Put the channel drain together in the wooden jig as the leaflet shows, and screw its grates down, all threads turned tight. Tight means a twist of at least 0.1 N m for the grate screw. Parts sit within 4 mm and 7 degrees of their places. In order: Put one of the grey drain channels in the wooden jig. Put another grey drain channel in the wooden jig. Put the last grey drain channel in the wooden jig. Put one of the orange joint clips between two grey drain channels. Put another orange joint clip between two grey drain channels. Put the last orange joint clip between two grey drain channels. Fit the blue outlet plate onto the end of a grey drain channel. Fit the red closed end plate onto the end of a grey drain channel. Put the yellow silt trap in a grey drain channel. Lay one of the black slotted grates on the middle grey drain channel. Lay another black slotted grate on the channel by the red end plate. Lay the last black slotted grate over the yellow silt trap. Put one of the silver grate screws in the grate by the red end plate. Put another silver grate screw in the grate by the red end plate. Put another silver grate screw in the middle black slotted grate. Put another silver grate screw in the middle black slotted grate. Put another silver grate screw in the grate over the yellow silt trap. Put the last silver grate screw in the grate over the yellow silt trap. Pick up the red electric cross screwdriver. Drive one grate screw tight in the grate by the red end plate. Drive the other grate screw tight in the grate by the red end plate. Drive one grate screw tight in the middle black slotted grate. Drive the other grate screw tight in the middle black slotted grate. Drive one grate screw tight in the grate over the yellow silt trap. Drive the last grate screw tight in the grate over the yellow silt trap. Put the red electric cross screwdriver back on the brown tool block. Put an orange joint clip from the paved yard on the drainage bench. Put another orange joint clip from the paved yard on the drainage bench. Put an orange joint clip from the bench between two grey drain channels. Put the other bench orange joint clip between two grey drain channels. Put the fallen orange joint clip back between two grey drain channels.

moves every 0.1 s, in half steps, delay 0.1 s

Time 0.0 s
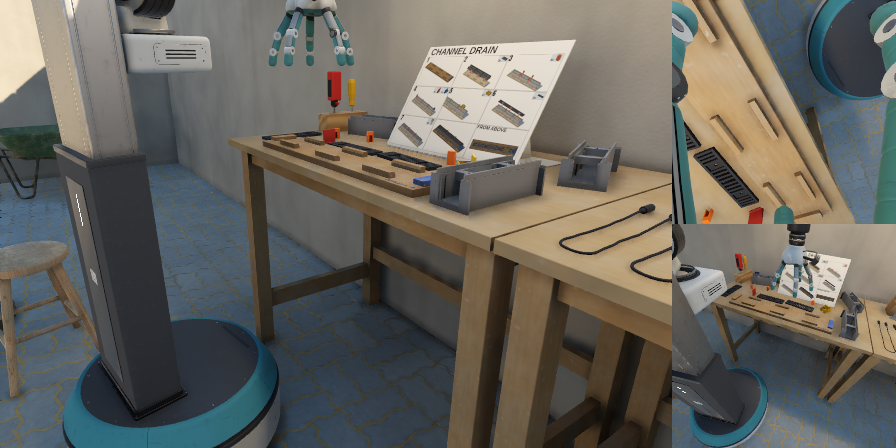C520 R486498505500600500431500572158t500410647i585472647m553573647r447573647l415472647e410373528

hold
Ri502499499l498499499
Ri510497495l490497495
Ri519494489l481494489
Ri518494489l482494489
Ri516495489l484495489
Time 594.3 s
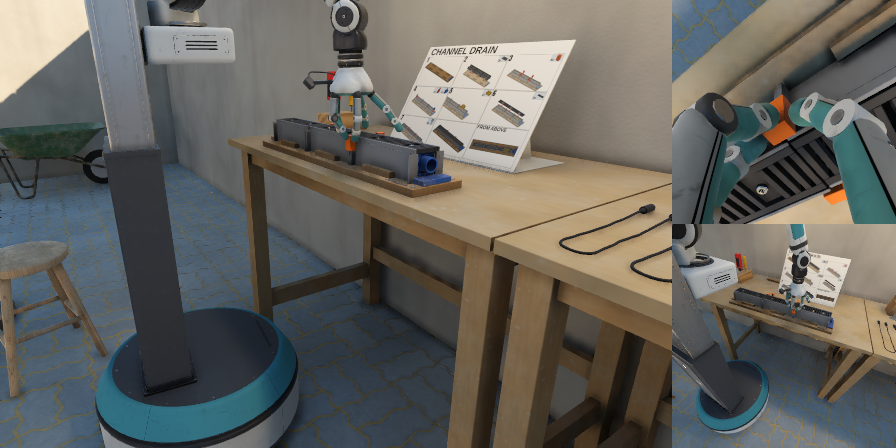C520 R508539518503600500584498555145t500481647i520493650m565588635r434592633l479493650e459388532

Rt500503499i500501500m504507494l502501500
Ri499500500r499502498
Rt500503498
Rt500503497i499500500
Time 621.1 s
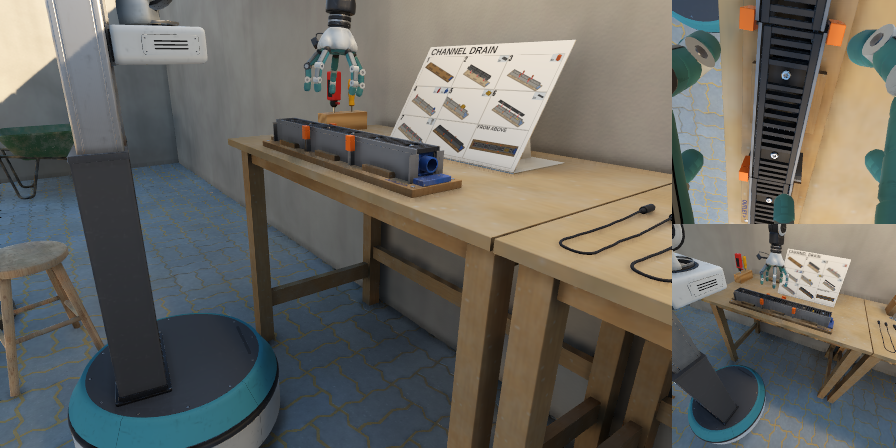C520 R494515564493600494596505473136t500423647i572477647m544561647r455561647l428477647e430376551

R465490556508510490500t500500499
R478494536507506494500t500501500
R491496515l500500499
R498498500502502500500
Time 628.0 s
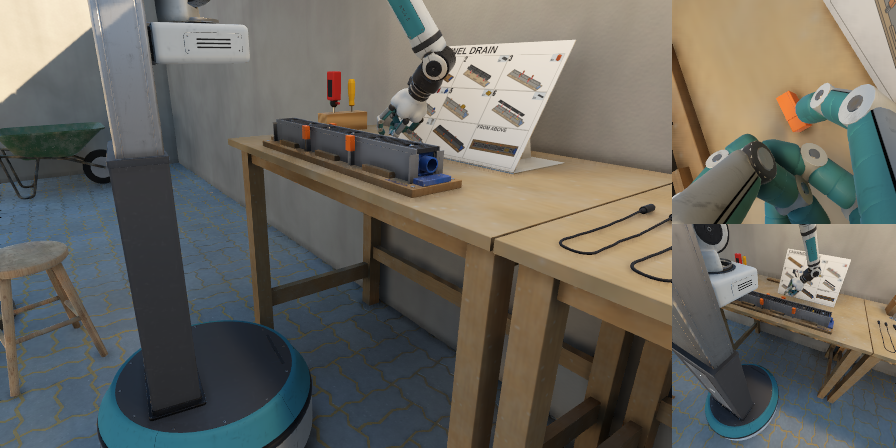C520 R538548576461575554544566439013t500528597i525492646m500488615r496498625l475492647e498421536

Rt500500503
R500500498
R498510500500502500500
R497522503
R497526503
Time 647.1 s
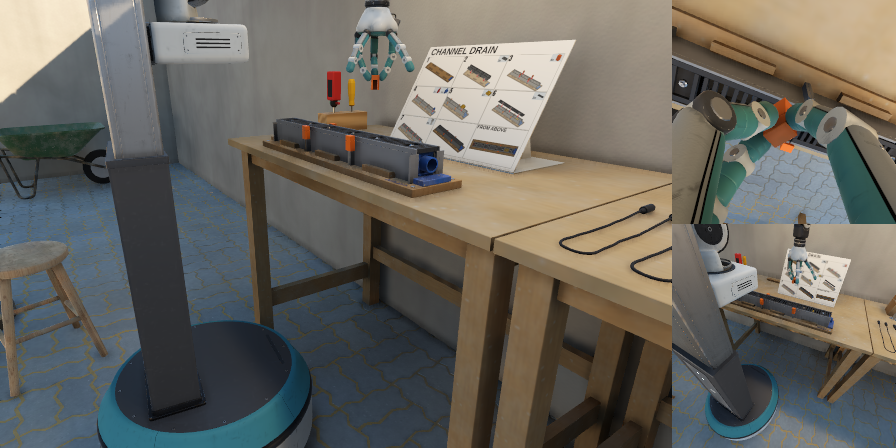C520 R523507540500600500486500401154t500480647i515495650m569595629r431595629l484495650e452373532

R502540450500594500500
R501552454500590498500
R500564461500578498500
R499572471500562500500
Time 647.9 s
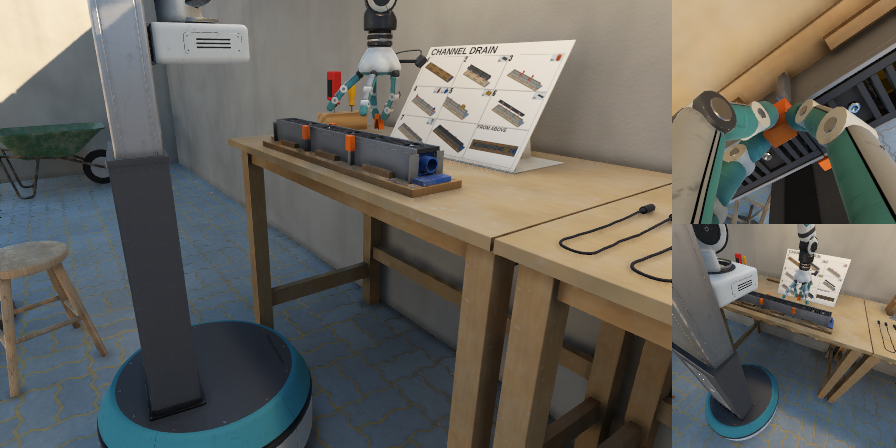C520 R524530528501600501417501445154t500480647i515495650m569595629r431595629l484495650e468382528

hold
hold
R502508500498500500500
R504518501496500501500
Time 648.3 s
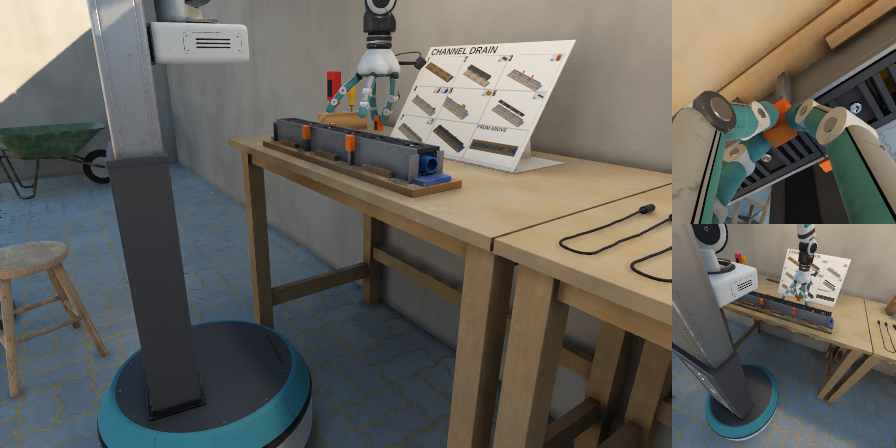C520 R524531528500600500416500445154t500480647i515495650m569595629r431595629l484495650e469382528

R504518501
R500512500
R498510499
R496510499
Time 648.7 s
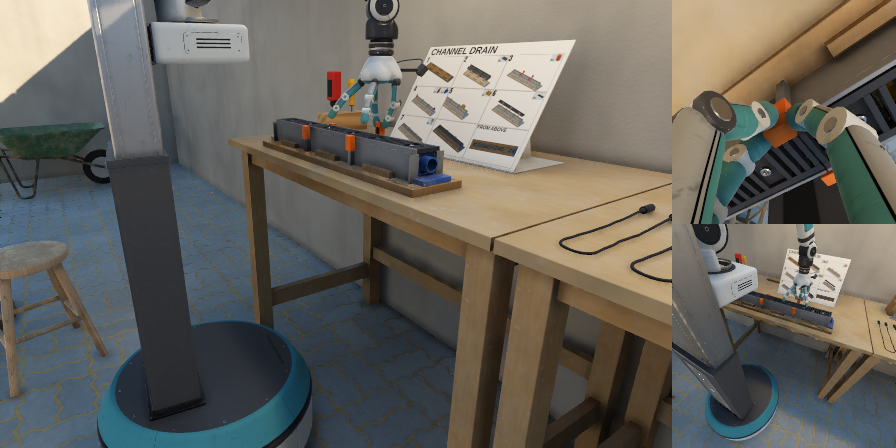C520 R525534528500600499416499445154t500480647i515495650m569595629r431595629l484495650e472385528

R495506497
R495504497
R495506497
R495508497
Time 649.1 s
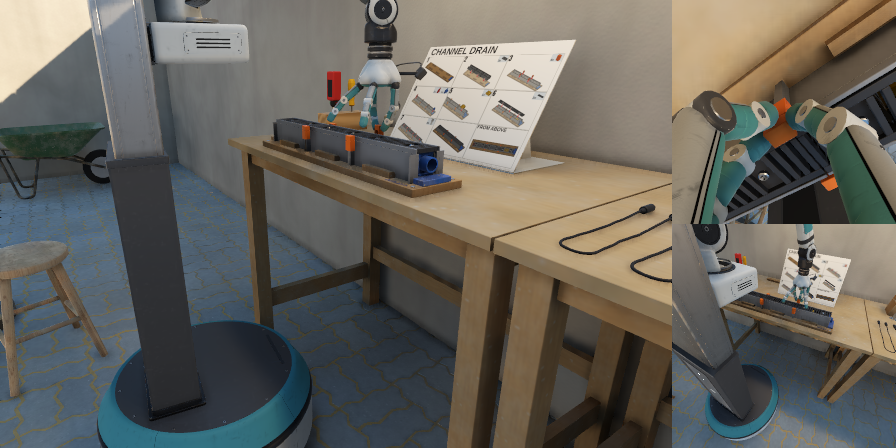C520 R524536528500600499416499445154t500480647i515495650m569595629r431595629l484495650e473386528

R498510499
R498510499
R498510499
R498508499
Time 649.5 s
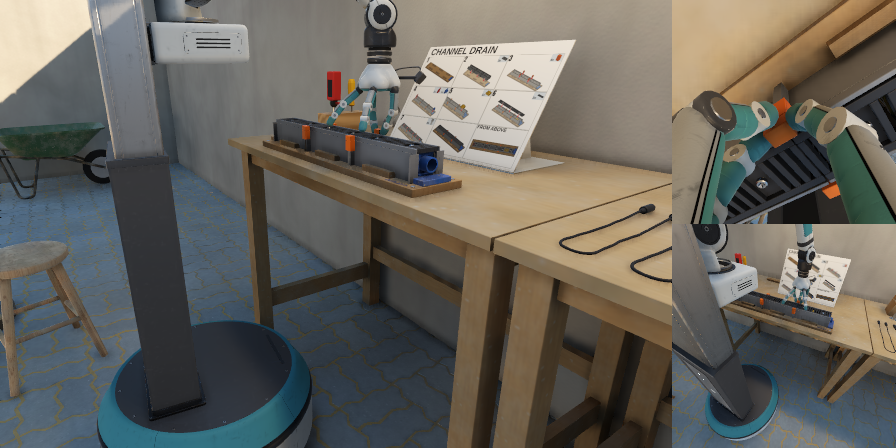C520 R524539528500600499416499445154t500480647i515495650m569595629r431595629l484495650e474387528

R500506500
hold
hold
R498498499
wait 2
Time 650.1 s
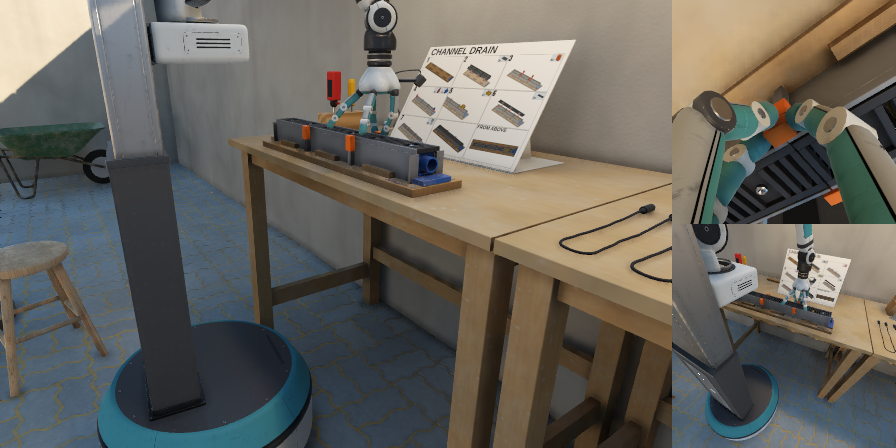C520 R524540528500600499416499445154t500480647i515495650m569595629r431595629l484495650e475388528

hold
Ri505498500l496499500
Rl495498500
Ri505499500l495498500
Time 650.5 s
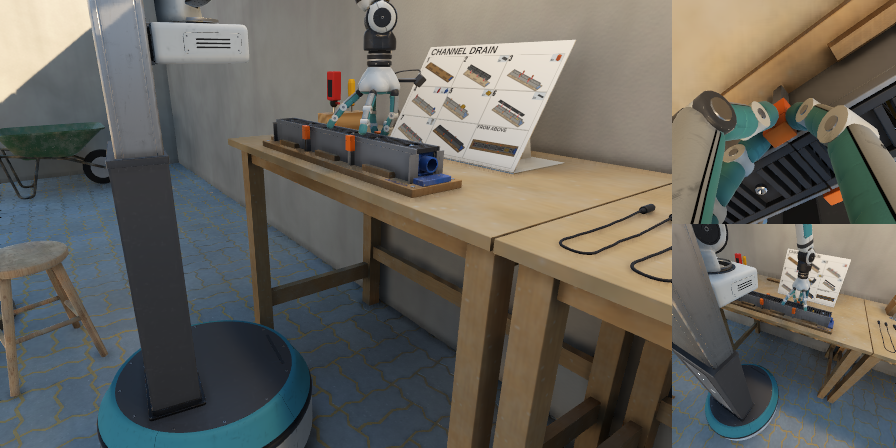C520 R524540528500600499416499445154t500480647i518494650m569595629r431595629l482494650e475388528

Ri506499500l496499500
Ri505499500l496499500
Ri505499500l496499500
Ri503499499l496499499
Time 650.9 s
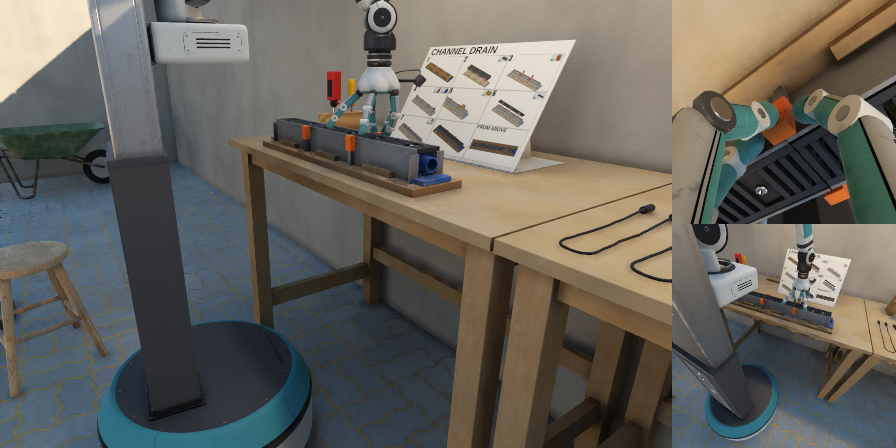C520 R524540528500600499416499445154t500480647i524492650m569595629r431595629l477492650e475388528

hold
Ri500500499l499500499
Ri499500498l501500498
hold
Rl502501498
hold
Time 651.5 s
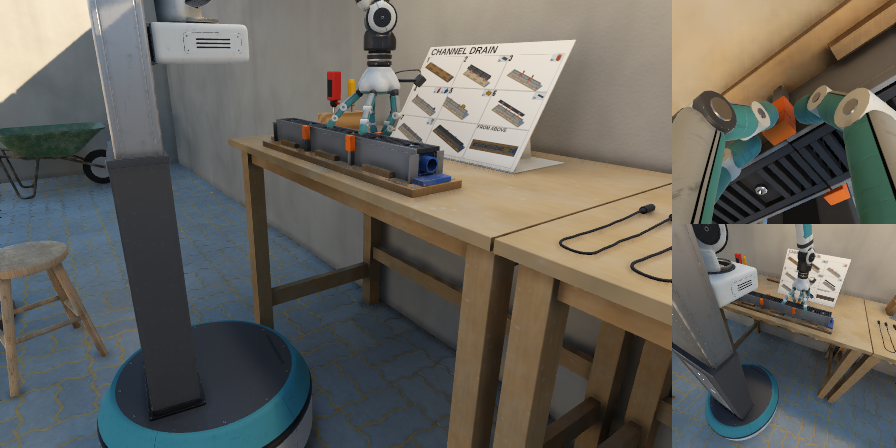C520 R524540528500600499416499445154t500480647i524492647m569595629r431595629l477492647e475388528

R500494500
R500490500
R500482500
R498476500
R498466500
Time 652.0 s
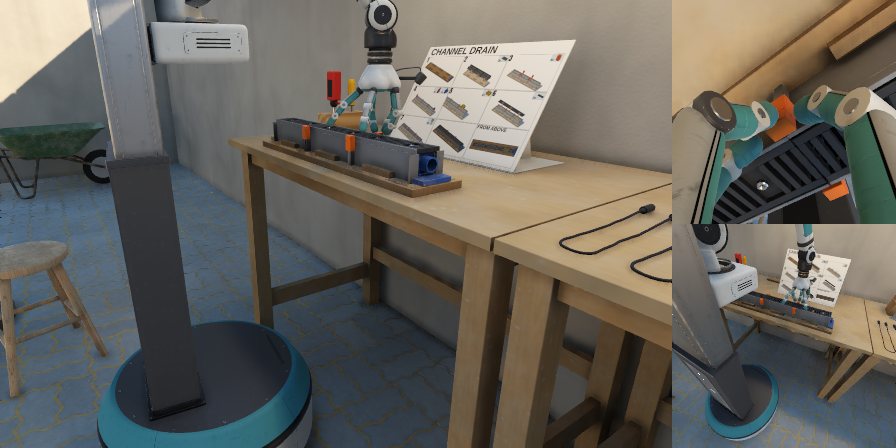C520 R525537528500600499416499445154t500480647i524492647m569595629r431595629l477493647e473386528

R498458499
R498454499502500500500
R498454499
R500466498
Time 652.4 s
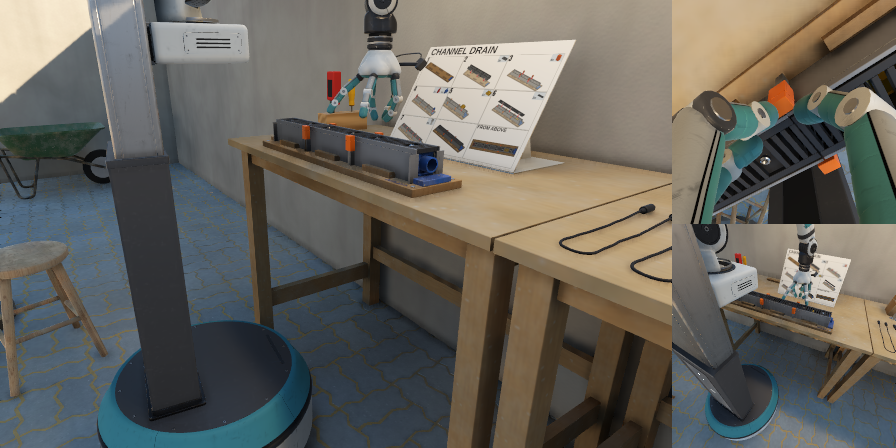C520 R524528528500600500416500445154t500480647i524492647m569595629r431595629l477493647e466380528

R500484498
R500494500
hold
hold
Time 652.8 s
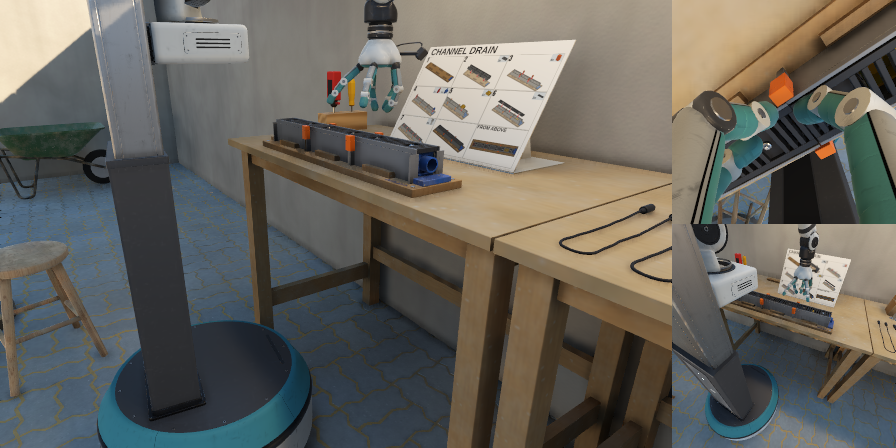C520 R525524528500600500416500445154t500480647i524492647m569595629r431595629l477493647e464379528

hold
R498482499t500478500i516495500m460445519r540445519l483494500
R499462496t500479500i520494500m463449519r537450519l480493500
R502442491500504500500t500477500i520493500m469457511r531458511l479493500
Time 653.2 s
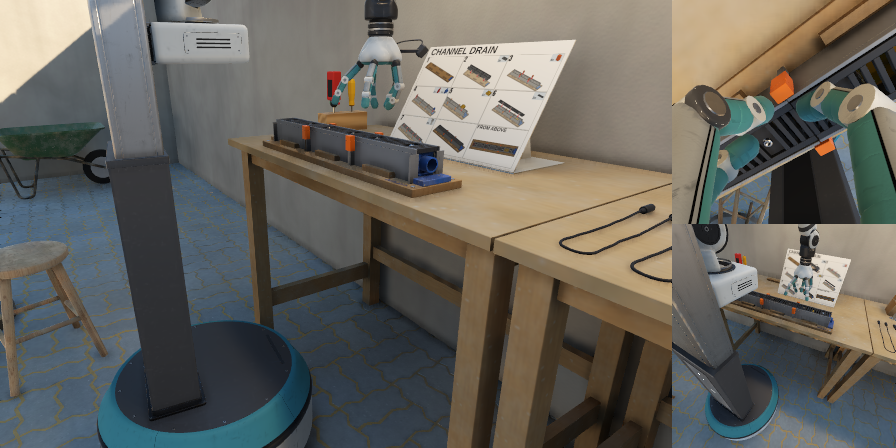C520 R525521528500600500416500445104t500464647i534489647m542558648r458558648l466489647e462378528

R508432483500510500500t500484500i516495500m489484499r512484499l484495500
R518430473500518500500t500486499i513496499m498497498r502497498l487496499
R526434464500524500500t500487499i512496499m503504498r497504498l488496499
R527440462500524500500t500488499i512496499m505508499r494508499l488496499
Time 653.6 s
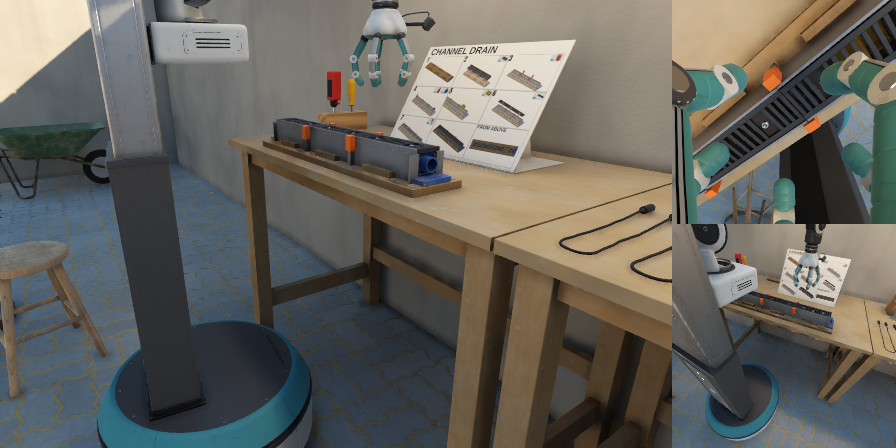C520 R528506523500600500410500456094t500445647i552483647m533545647r467545647l448483646e454373526

R524446463500522500500t500489500i511496500m506509500r493509500l489496500
R518458473500518500500t500491500i509497500m506508500r494508500l490497500
R512470482500514500500i506498500m504505500
R506484490l497499500
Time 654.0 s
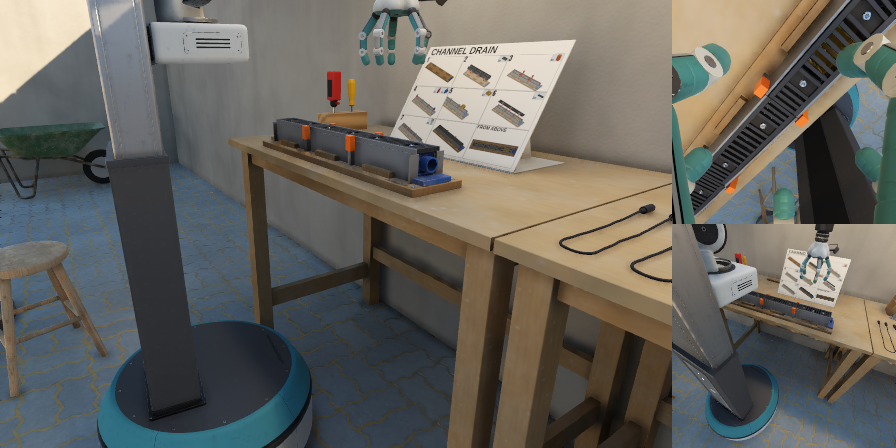C520 R533497517500600500405500469118t500433646i563479646m539554647r460554647l436479646e452372524

hold
hold
hold
hold
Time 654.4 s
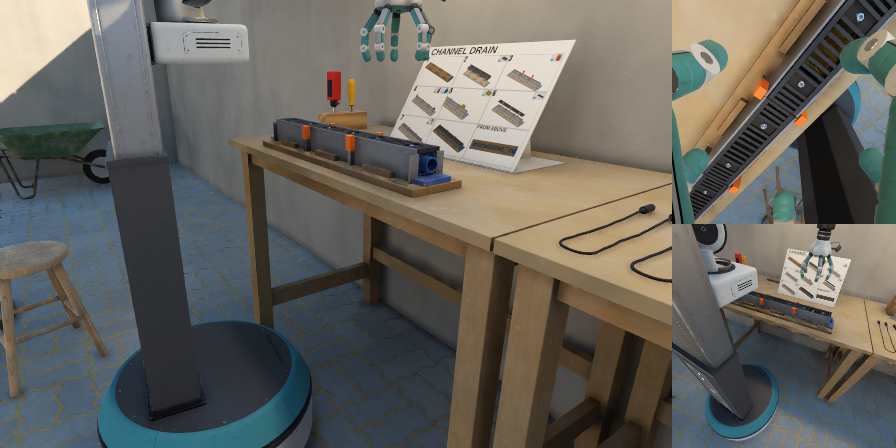C520 R533496516500600500405500470119t500432646i564479646m540555647r460555647l435479646e452372524

hold
hold
hold
hold
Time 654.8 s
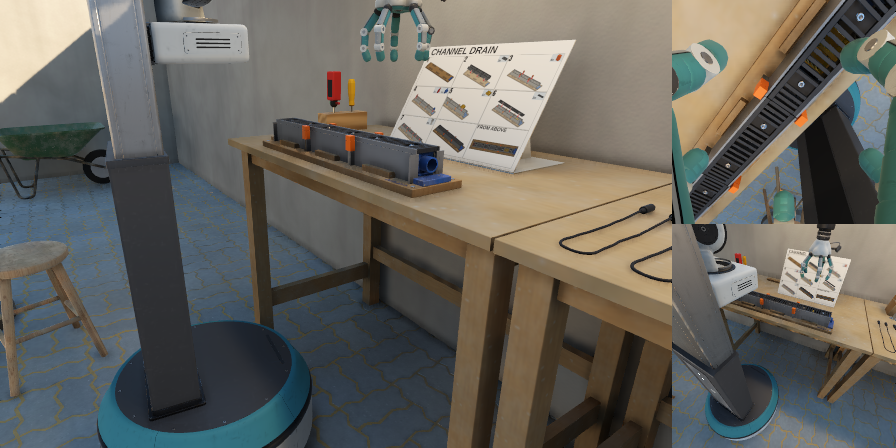C520 R533496516500600500405500470119t500432646i564479646m540555647r460555647l435479646e452372524

hold
hold
hold
hold
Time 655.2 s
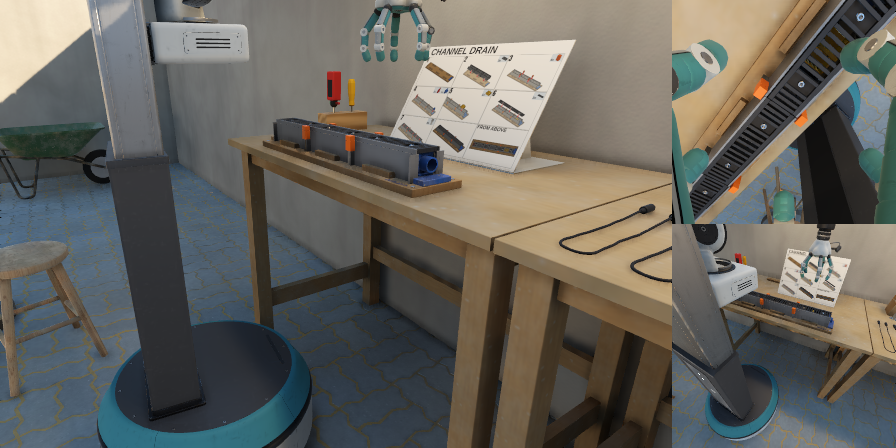C520 R533496516500600500405500470119t500432646i564479646m540555647r460555647l435479646e452372524

done
